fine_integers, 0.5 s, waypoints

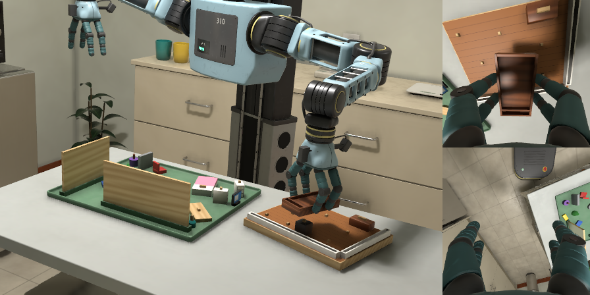R 432 -195 294, 0 0 -100, 0 100 0, 112, tips 19 -66 131, 19 66 131, -19 66 131, -19 -66 131. L 322 618 92, 0 -1 -100, 8 100 -1, 52, tips 19 34 130, 19 -35 131, -19 -35 131, -19 34 131. Base. Camera 1240 1401 577, -61 -73 -31, -78 63 6
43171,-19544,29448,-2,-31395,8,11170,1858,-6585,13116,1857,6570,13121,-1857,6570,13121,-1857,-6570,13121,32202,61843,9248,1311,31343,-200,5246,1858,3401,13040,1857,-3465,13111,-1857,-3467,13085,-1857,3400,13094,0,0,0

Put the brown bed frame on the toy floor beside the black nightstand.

43187,-19557,29451,-3,-31393,-3,11170,1858,-6583,13117,1857,6567,13123,-1857,6567,13123,-1857,-6567,13123,29355,68088,5222,-1605,31365,-39,3740,1858,2292,12844,1857,-1567,12714,-1857,-1565,12687,-1857,1596,12697,-2,3,-2
